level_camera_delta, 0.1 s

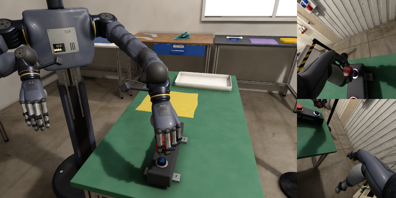R -376 376 613, 0 100 0, 42 0 -91, 96, tips 15 -12 123, 21 106 124, 4 106 125, -13 107 122, -28 104 102. L 24 410 485, 0 100 0, -19 0 98, 29, tips 15 -23 124, 21 -67 126, 4 -68 125, -12 -61 122, -28 -62 109. Base. Camera 542, -1 46 89, 100 3 0

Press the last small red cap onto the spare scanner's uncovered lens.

R500500500 L501500501500500500485t501488498i500508498m500505499r500499500 B500500500
